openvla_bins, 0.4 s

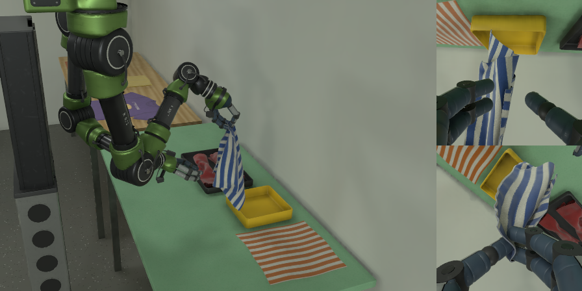R 39 -73 1605, 35 69 63, -90 6 44, 0, tips 0 -5 142, 12 6 145, -12 6 145. L -81 95 1702, 87 32 38, -23 -42 88, 33, tips 0 26 145, 12 -24 146, -12 -25 147. Base. Camera 1014, 3 -90 -43

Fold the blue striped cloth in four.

128 128 128 129 129 129 0 128 128 128 128 128 128 128 128 128 129 129 127 128 127 127 67 128 128 128 128 128 128 128 128 128 128 128 128
